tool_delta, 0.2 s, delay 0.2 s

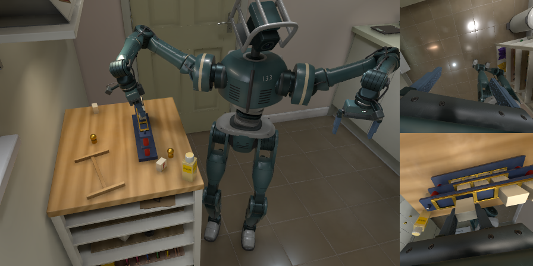R -229 683 1038, 29 95 8, -27 0 96, 39. L 562 636 846, 0 100 0, -98 0 20, 110. Base. Camera 1845, 1 61 79, 100 -2 0

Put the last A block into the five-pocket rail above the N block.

R501500503500500500461 L500500500 B500500500
